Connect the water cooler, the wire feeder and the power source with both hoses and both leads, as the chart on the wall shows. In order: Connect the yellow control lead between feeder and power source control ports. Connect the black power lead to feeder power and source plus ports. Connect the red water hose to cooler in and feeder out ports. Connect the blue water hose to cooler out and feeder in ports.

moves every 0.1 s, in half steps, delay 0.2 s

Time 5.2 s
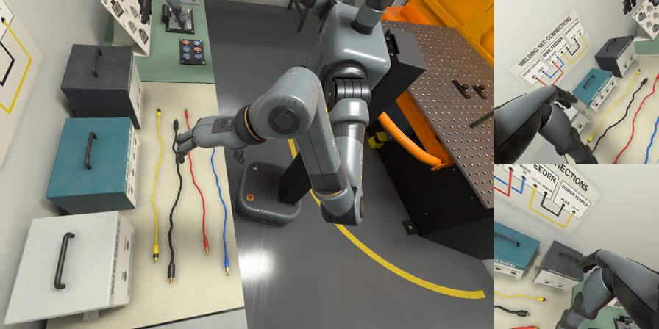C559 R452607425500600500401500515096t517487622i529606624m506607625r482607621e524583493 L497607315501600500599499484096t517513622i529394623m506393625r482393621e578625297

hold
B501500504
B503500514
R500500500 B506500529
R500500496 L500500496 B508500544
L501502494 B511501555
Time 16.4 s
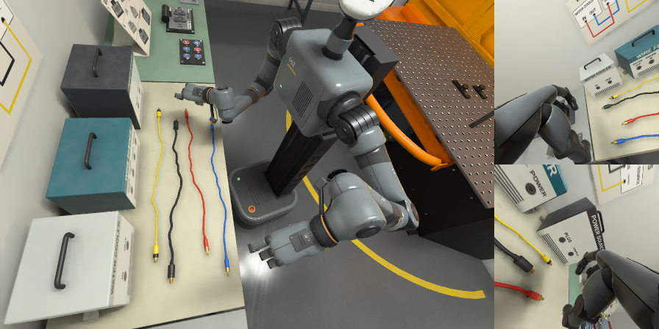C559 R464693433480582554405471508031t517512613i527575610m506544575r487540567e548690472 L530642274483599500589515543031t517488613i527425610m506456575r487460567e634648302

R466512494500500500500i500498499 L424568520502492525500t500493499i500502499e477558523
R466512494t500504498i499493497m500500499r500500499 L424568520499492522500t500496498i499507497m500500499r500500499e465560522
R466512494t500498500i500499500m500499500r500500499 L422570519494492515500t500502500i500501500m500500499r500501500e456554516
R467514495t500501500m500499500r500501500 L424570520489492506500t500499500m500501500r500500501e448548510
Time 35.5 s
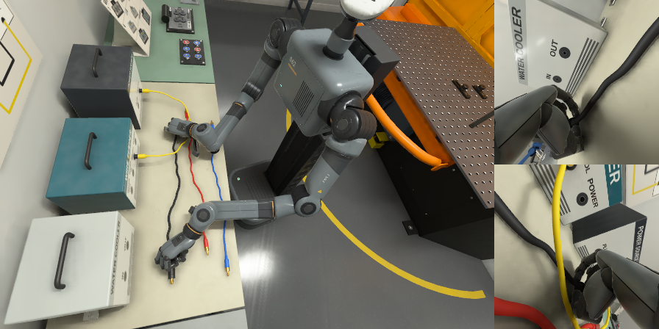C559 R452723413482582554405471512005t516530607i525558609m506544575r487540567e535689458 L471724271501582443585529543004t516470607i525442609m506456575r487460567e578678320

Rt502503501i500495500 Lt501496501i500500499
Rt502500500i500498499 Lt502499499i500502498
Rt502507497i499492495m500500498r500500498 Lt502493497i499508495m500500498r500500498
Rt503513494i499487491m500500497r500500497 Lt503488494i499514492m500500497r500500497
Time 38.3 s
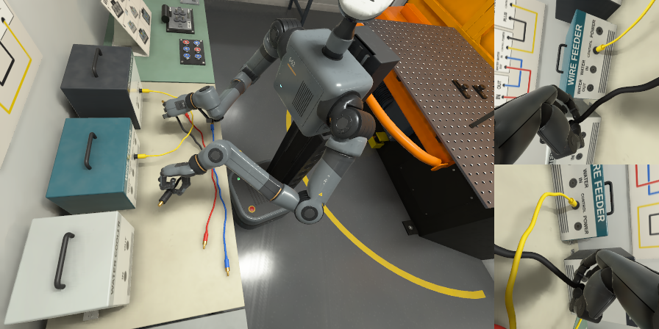C559 R447699421460576552419497442000t516534607i524553609m506545563r486543556e531684485 L463684326476578442595508471000t517467607i525446610m506455563r486458556e576673313

R492502534509466489500 L485502596496530489500
R487506531510468491500 L483506595496530489500
R484510528510468491500 L481512594498532490500
R480512522509468489500 L479518593498532490500
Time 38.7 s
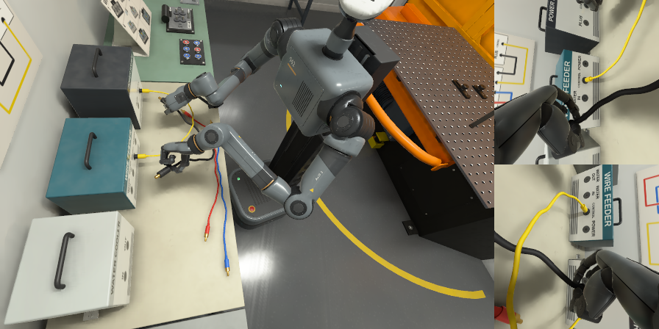C559 R445700428453575547436507424000t516534607i524553609m506545563r486543556e531678497 L460684347469578446587500450000t517467607i525446610m506455563r486458556e567672317

R475514518509468489500 L478522591498530490500
R471514512509466489500 L476528587498530490500
R469512506509466489500 L473536584496532489500
R467512501508468491500 L467544577495532491500
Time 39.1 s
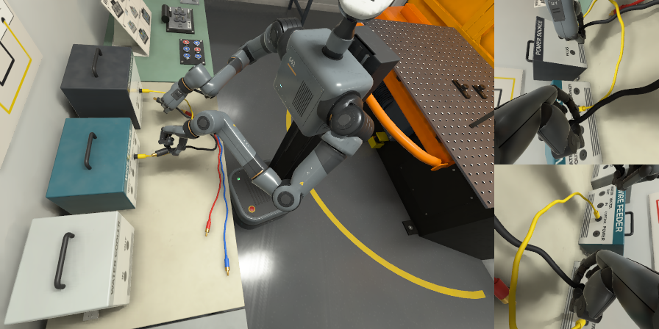C559 R440703432448576540458518411000t516534607i524553609m506545563r486543556e527670504 L454689367463580452572492431000t517467607i525446610m506455563r486458556e557670322

R466514498508472491500 L460554568497530492500
R468512497508478492500 L456558553499526493500
R473508497504488495500 L454550530500518496500
R480506496 L457538514501510498500
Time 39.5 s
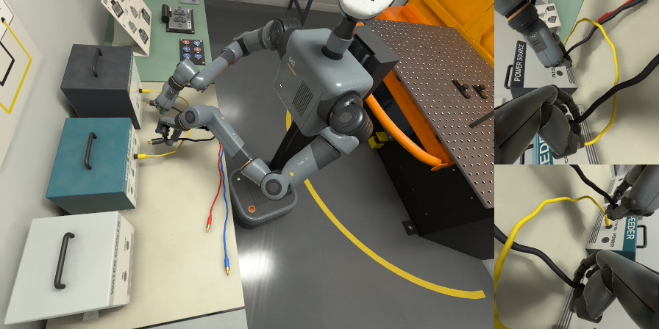C559 R432706431445577534478526406000t516534607i524553609m506545563r486543556e519664506 L446701383459581458555485418000t517467607i525446610m506455563r486458556e548667330

R488504497 L466524503
R494502498 L479512498
R498500499 L491502496500500500500
hold
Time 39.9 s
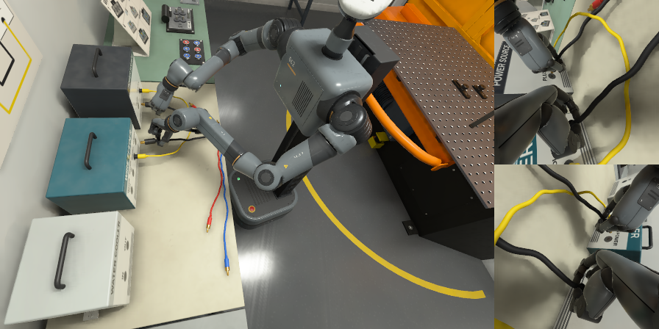C559 R429707431446577533480527406000t516534607i524553609m506545563r486543556e516664504 L438707385458581460551485415000t517467607i525446610m506455563r486458556e543665334

hold
R500498500501496498500 L497500501502506496500
R496498498502492496500 L496502500501512492500
R494498499501490494500 L492500499501518487500
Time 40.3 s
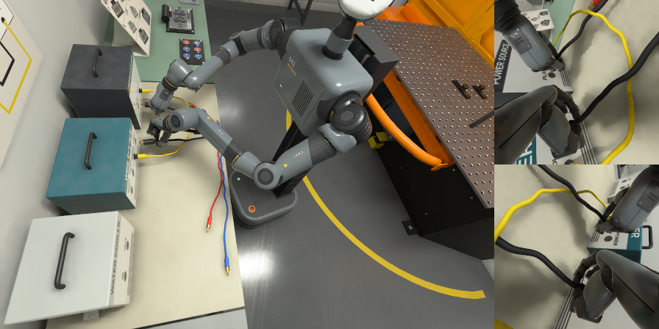C559 R429707431445577533481527405000t516534607i524553609m506545563r486543556e516663504 L438707385458582461549484414000t517467607i525446610m506455563r486458556e543664334

R494498499501490494500 L492500499502522486500
R496498500501490494500 L493498497503518488500
R498498499500492496500 L494498498502512490500
R498498499 L498498499501508494500
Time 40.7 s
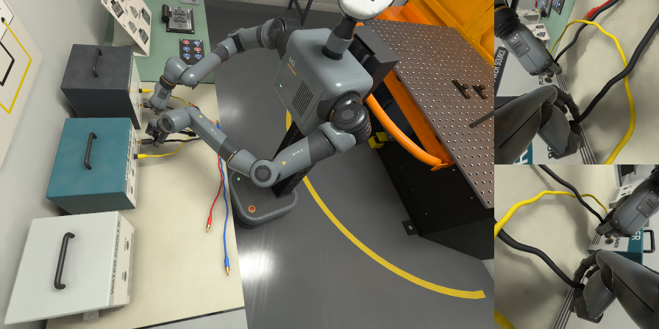C559 R428707431446579529490528405000t516534607i524553609m506545563r486543556e513661505 L436708385460586468535482408000t517467607i525446610m506455563r486458556e539659334

hold
hold
hold
R501500498500502500500 L500498500501500498500
R501502498500504504500 L499498502502502496500
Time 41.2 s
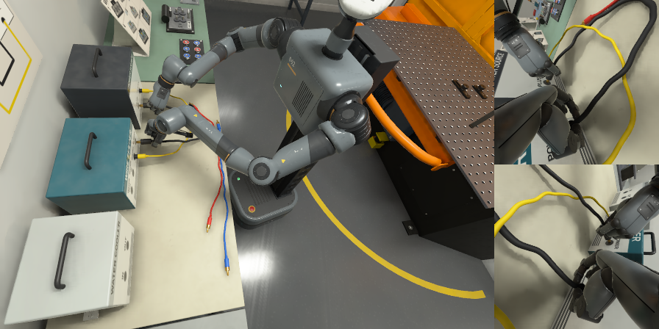C559 R427707430447580528492528404000t516534607i524553609m506545563r486543556e513660505 L436707385461587470531481407000t517467607i525446610m506455563r486458556e537657334

R496502498500504504500 L497498503501504498500
R494502498 L493498501
R490498498 L489498500
R490500498 L488498497
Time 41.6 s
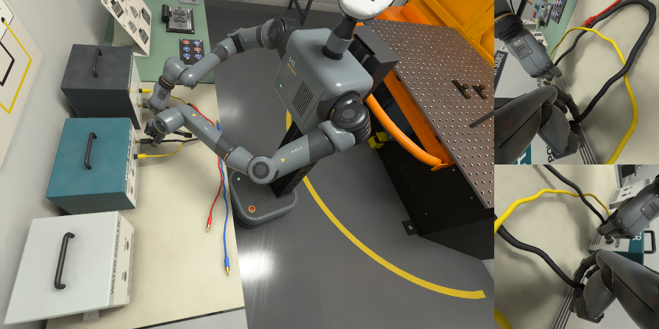C559 R426707430446579529489528405000t516534607i524553609m506545563r486543556e513661504 L435707385462588471529481406000t517467607i525446610m506455563r486458556e536656335

R488498497 L488498497
R488498497 L488498497
R486498498 L486498496
R484500497 L485500496
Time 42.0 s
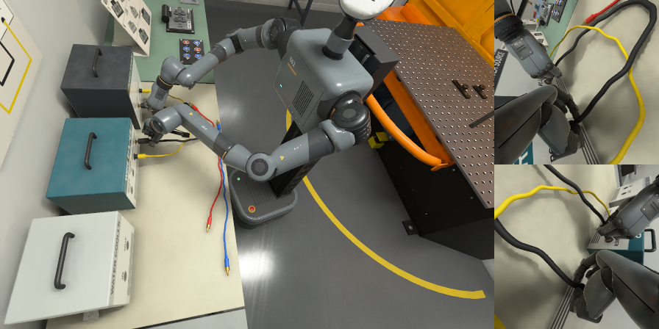C559 R425707430446579529489528405000t516534607i524553609m506545563r486543556e512661503 L433707385462588471529482406000t517467607i525446609m506455563r486458556e535655337

R482500497 L483500495
R482500497 L481500494
R479498498 L478498495
R475500498 L475500493
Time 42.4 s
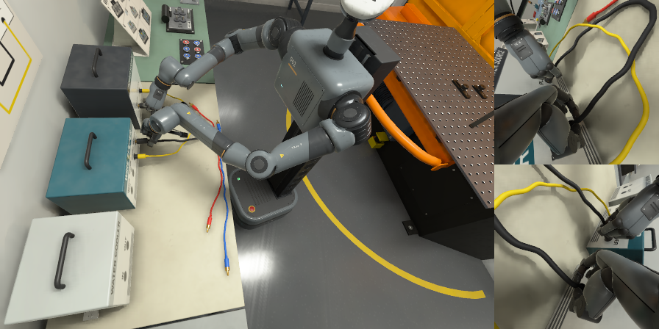C559 R423707429446579529489528405000t517534607i524553609m506545563r486543556e510661502 L432707385462588471529481406000t517467607i525446609m506455563r486458556e534654338

R472502499 L471500492
R473502497
L475500493t502483493
hold
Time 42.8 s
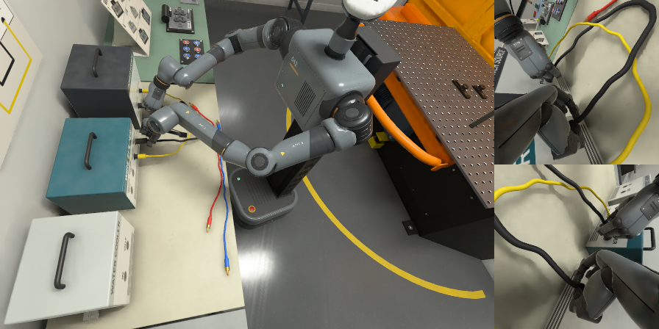C559 R422707429446579529489528405000t517534607i524552609m506545563r486543556e509661501 L431707385462588471529482406000t517468607i525447609m506455563r486458556e533653340

hold
R489500500 L490500498
R497500501 L500500500
R502500501 L506500501
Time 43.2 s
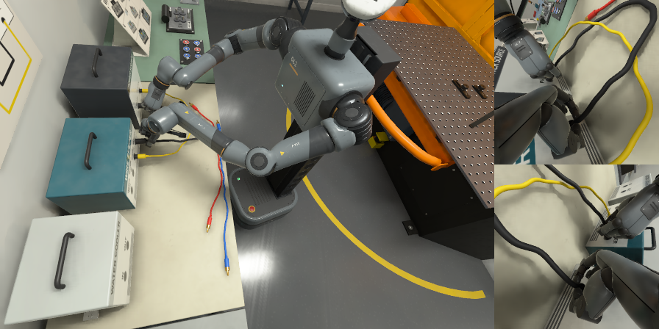C559 R422707429445579529489528405000t517533607i524552609m506545563r486543556e510661501 L431707385462588471529482406000t517467607i525447609m506455563r486458556e533653339

R506500502 L511500500
L511500500
R504498500 Li499516489
R504498500
